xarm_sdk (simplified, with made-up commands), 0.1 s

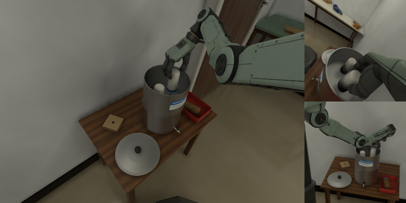R 671 -39 951, -1 -1 -100, -20 98 0, 40, tips 19 27 148, 31 86 150, 8 86 150, -14 51 67. Base. Camera 101 247 1434, 64 -21 -74, -23 -97 7
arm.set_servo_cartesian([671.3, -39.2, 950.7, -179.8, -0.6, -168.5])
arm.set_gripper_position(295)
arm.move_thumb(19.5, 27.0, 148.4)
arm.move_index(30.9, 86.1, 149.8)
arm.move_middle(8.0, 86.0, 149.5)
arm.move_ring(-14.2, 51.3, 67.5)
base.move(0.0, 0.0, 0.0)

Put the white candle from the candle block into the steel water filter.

arm.set_servo_cartesian([671.4, -39.7, 933.8, -179.4, -0.3, -160.2])
arm.set_gripper_position(184)
arm.move_thumb(23.0, 63.2, 136.1)
arm.move_index(28.4, 65.9, 144.6)
arm.move_middle(7.6, 67.5, 143.2)
arm.move_ring(-13.7, 51.0, 67.7)
